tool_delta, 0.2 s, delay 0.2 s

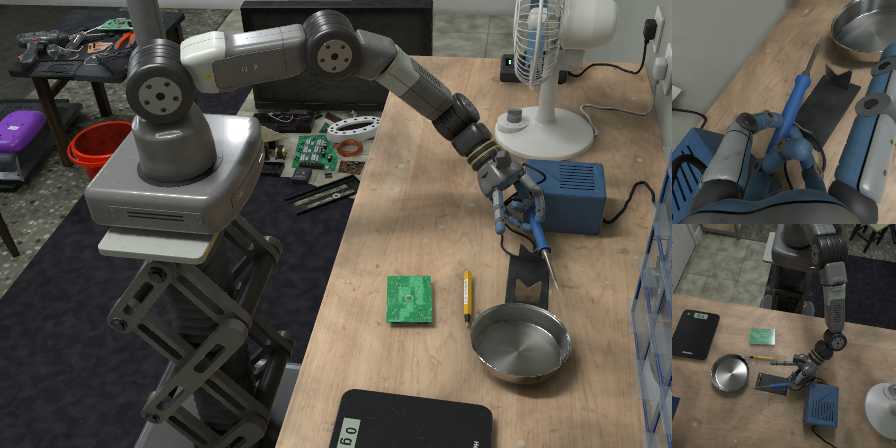R 285 817 1005, 52 55 -65, -59 79 20, 11, tips 0 -11 122, 100 0 104, 0 13 125, 17 0 79. Camera 902, -4 62 78, 100 7 0

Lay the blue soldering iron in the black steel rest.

R501500499500500505489t500507496i500500500m500487493r500500501
